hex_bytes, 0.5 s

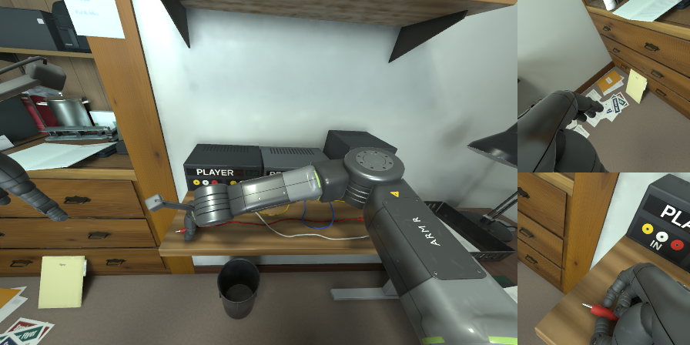R -180 409 333, -33 94 -9, -28 0 96, 5, tips 17 33 106, 18 62 108, 6 43 74, -10 41 66, -21 39 60. L -343 201 197, 3 98 17, 98 0 -18, 96, tips 15 12 123, 21 -106 124, 4 -106 125, -13 -107 122, -28 -104 102. Base. Head -20 22. Camera 405, 3 51 86, 100 -6 0

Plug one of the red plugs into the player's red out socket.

800800800800800800FFF8098117FE80A7C67F48008008008007FF7F1800800800800800800800800800000800800800800800800800800800800800800800800800800800800800800
